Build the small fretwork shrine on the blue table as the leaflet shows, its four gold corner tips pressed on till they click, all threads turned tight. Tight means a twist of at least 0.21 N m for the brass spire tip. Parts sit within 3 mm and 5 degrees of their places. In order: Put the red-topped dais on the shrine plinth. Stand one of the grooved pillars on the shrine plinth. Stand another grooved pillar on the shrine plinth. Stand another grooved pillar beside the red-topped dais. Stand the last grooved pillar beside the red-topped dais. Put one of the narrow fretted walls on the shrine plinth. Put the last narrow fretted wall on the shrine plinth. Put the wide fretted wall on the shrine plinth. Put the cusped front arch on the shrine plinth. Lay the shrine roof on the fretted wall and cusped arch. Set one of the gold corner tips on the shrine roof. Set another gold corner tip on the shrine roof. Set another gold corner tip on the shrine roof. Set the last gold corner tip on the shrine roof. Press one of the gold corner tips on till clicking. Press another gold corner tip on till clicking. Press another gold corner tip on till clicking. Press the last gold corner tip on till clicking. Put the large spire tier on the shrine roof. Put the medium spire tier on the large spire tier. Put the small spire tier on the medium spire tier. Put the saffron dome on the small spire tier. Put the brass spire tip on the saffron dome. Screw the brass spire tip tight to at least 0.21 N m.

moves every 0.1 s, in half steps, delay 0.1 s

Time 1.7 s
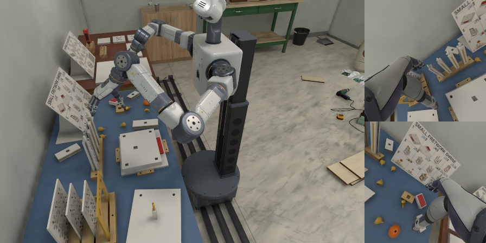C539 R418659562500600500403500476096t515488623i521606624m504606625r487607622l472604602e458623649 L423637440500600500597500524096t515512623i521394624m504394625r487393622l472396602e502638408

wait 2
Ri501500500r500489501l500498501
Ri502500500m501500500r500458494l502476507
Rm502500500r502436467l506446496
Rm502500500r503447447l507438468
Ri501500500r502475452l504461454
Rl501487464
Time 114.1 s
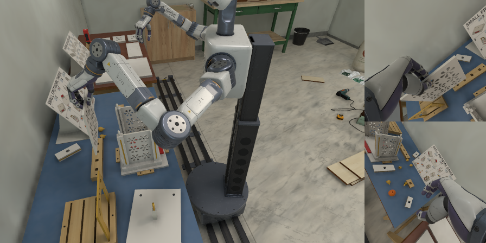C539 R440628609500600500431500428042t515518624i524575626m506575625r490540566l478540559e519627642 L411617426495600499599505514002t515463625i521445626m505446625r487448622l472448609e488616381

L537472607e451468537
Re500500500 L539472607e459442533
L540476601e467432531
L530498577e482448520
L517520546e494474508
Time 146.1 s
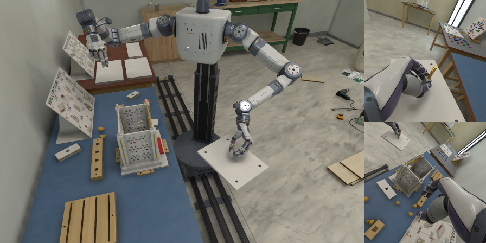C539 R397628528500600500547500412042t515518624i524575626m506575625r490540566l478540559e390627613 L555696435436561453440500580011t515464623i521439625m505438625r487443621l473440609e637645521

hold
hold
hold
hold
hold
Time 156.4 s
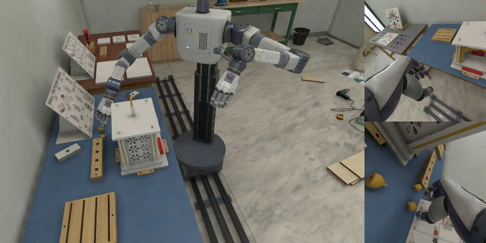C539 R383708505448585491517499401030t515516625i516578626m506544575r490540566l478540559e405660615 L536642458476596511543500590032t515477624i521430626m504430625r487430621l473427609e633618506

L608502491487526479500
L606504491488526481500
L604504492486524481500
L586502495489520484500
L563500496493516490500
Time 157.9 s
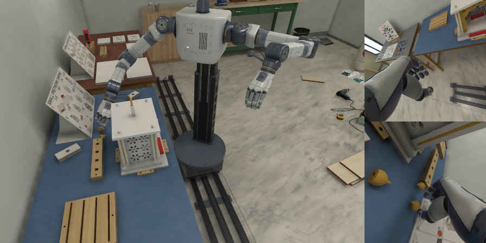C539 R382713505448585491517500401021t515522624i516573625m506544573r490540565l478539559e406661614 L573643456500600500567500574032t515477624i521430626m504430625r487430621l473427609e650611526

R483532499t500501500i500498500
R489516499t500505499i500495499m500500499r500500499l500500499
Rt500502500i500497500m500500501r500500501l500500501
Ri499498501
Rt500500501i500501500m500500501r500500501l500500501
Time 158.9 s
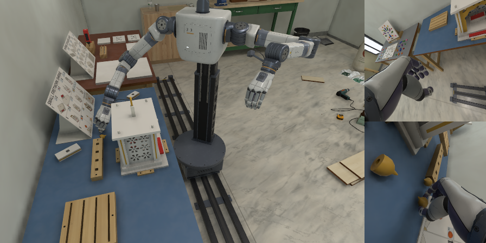C539 R378720505448585491517500401012t515529624i516567625m507544571r490540564l479539557e408663613 L573643456500600500567500574032t515477624i521430626m504430625r487430621l473427609e650611526

Rt501512497m500500497r500500497l500500498
Rm500500497r500500497l500500498
Rm500500497l500500498
Rm500500497r500501497l500501498
hold
Rm500500497r500501498l500501498
R500494500t501519494i503480494m500501498r500501499
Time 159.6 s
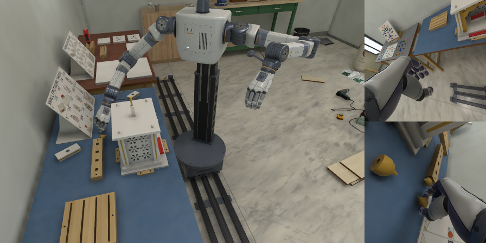C539 R378720505448585491517500401011t515529624i515567625m507544565r490541558l479541553e408663613 L573643456500600500567500574032t515477624i521430626m504430625r487430621l473427609e650611526

R500482500t502525491i504475491
R499454498502502493500i504475490r499501499
R498422499504506480500t503527490i504474490r499501499
R495396497505510467500
R495386497505512461500r500501499
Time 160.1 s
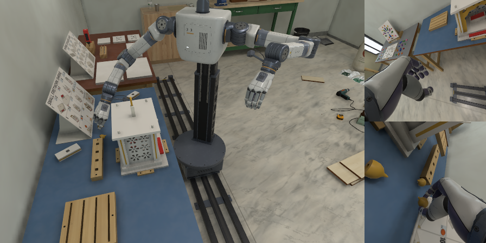C539 R378712505452588493515500401011t515529624i515566625m507545563r490542557l478541551e404659613 L573643456500600500567500574032t515477624i521430626m504430625r487430621l473427609e650611526

R495384497504512459500
R496386499502510460500
R496388499502510460500
R497394497501510462500
R501400496501512462500
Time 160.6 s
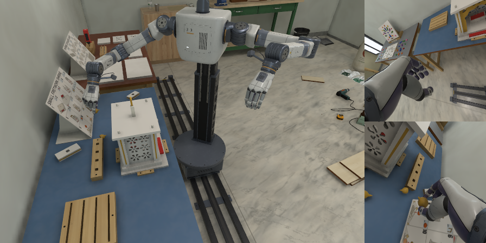C539 R378684505484599499506500400011t515529624i515566625m507545563r490543556l478541551e398648609 L573643456500600500567500574032t515477624i521430626m504430625r487430621l473427609e650611526

R504408493501512460500
R510418491501512460500
R515428487498510459500
R521440485499510461500
R526448484497512461500
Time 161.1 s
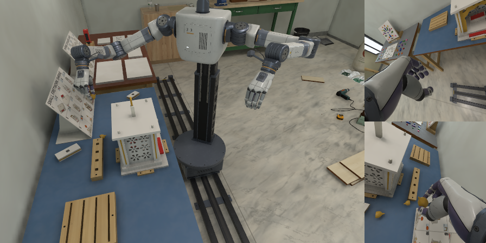C539 R381661503518598499496500400011t515529624i515566625m507545563r490543556l478541551e396642601 L573643456500600500567500574032t515477624i521430626m504430625r487430621l473427609e650611526

R532458480497512461500
R537470478496510459500
R541478475494510460500
R546488474493512462500
R553500469493512462500
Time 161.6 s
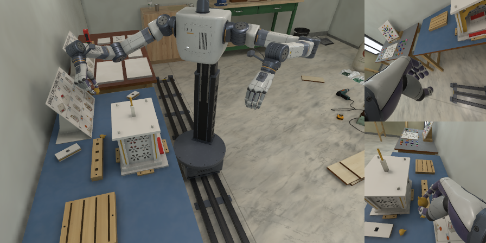C539 R391651498550586493486500401011t515529624i515566625m507545563r490543556l478541551e397643595 L573643456500600500567500574032t515477624i521430626m504430625r487430621l473427609e650611526

R561510467493510462500
R566520463490510461500
R571532460490510461500
R568536463492510465500
R558534470492508473500
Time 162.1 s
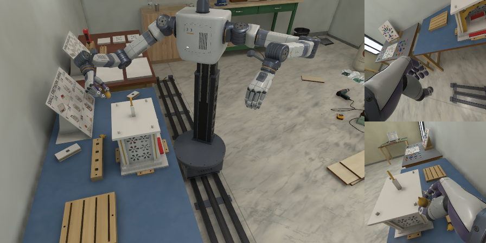C539 R407653489574565482477499403011t515529624i515566625m507545563r490543556l478541551e404654593 L573643456500600500567500574032t515477624i521430626m504430625r487430621l473427609e650611526

R536522481495506483500
R517510493
R504502499
hold
hold
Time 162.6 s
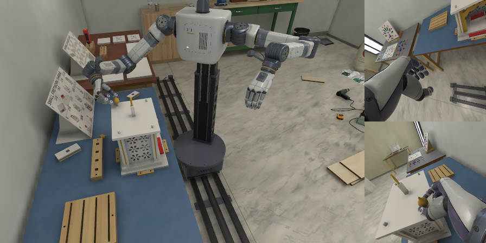C539 R416657485581553476472499404011t515529624i515566625m507545563r490543556l478541551e409661593 L573643456500600500567500574032t515477624i521430626m504430625r487430621l473427609e650611526

R500504500503500495500
R499508502505500488500
hold
R498506501
R500508500
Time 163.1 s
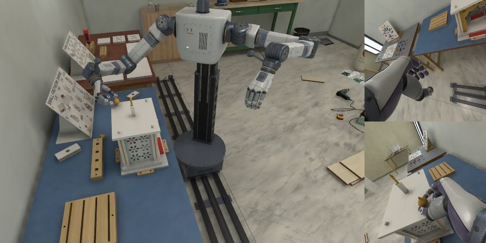C539 R416658485584549477472503404011t515529624i515566625m507545563r490543556l478541551e409661592 L573643456500600500567500574032t515477624i521430626m504430625r487430621l473427609e650611526

R502516499
R502522499
R500524500
hold
R500506500
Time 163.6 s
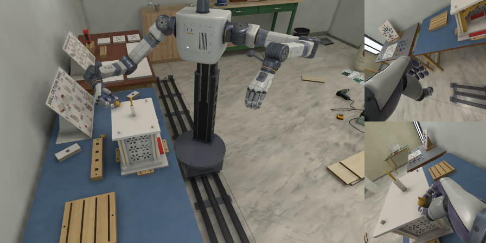C539 R416663485584549477472502404011t515529624i515566625m507545563r490543556l478541551e410662593 L573643456500600500567500574032t515477624i521430626m504430625r487430621l473427609e650611526

hold
hold
hold
Rt501514496i503486496
R500504500t499500500i500499500
Rt500498500i500502500
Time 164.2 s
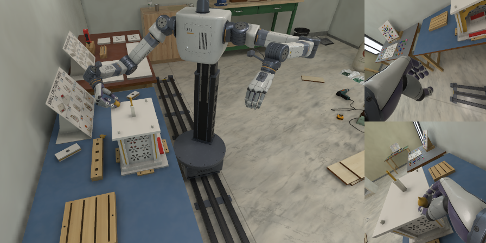C539 R416663485584549477472502404012t515529624i516566625m507545563r490543556l478541551e411663593 L573643456500600500567500574032t515477624i521430626m504430625r487430621l473427609e650611526

R500502500t500496500i499504500
Rt500490500i499509500m500499503r500499502l500499502
Rt500489500i499511500m500499506r500497503l501497503
Rt500492500i500512500r500498506l500498505
Rt500498500i500510500m500500506r500499504l500499503
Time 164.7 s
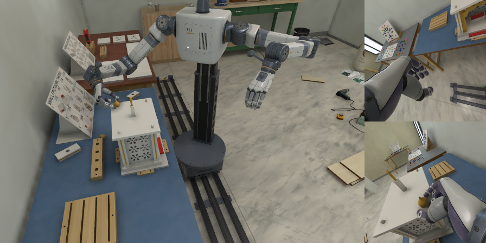C539 R416663485584549477473502404026t515518624i515574625m507544567r490541558l478539553e411663593 L573643456500600500567500574032t515477624i521430626m504430625r487430621l473427609e650611526

Ri500507500m500500505r500500503l500500502
Rm500500504r500500502l501500502
Ri499499501m499500503r500500504l501500504
Rt501507499i500494500m500500501l501500503
R496496499t501515498i501485499m500500498r500501500l500501500
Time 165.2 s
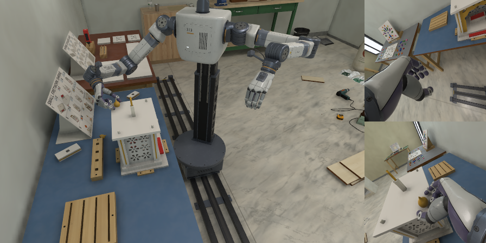C539 R416663485584549477472502404029t515518624i516580625m506544574r490540564l479539558e411663593 L573643456500600500567500574032t515477624i521430626m504430625r487430621l473427609e650611526

R488488502t502523495i502477496m500500497r500500497l501500497
R481468506t499494501i499501500m500500501r500500501l500500501
R475448507501496502500t499488502r500500502l500500502
R474438518502488508500t499483502i498512501r500500502l500500502
R476444532502478514500t500491501i499507501r500500501l500500501
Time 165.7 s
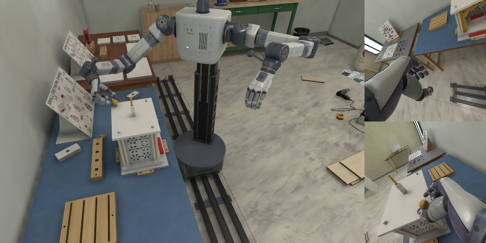C539 R412656486584550479474503403024t515520624i515574625m506543574r490540565l479539559e408660592 L573643456500600500567500574032t515477624i521430626m504430625r487430621l473427609e650611526

R478470551503470518500t500497500i500503500
R475508568501468518500
R472542573501468518500i500499500
R471564571499466519500
R477576557498466520500
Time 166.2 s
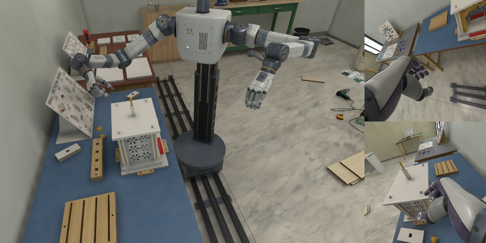C539 R405656502578563500499502400031t515515625i515579625m506544574r490540566l478539560e403652594 L573643456500600500567500574032t515477624i521430626m504430625r487430621l473427609e650611526

R485590540498466520500
R492598523498468520500
R497604509497470518500
R501604502495472518500
R503606497494472516500
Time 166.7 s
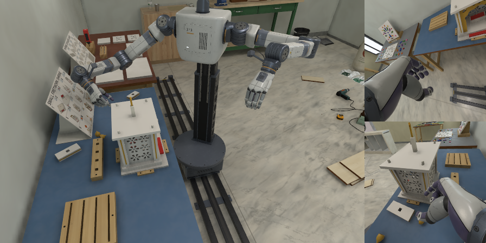C539 R402680510564575518526501403031t515515625i515579626m506544574r490540566l478539560e404654593 L573643456500600500567500574032t515477624i521430626m504430625r487430621l473427609e650611526

R503606497494472516500
R504606499493472517500
R502594499492476515500
R502576499493480512500
R500546500496488507500
